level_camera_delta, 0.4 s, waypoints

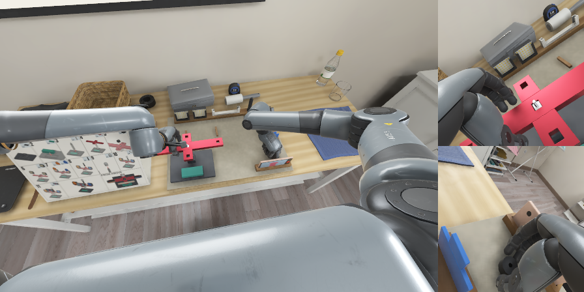R 240 674 385, 0 100 0, 64 0 -77, 29, tips 17 23 123, 26 70 124, 6 68 125, -13 40 66. L -169 548 337, 10 99 1, 14 0 -99, 47, tips 17 -14 123, 26 -78 125, 6 -77 125, -13 -41 60. Base. Head -10 58. Camera 703, 0 85 53, 100 0 0

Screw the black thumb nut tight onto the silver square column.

R500494499500500500488t500505500i500494500m500492500r500500500 L500487500500500500506t500503500i501497500m500496500r500501507 B500500500 E500499
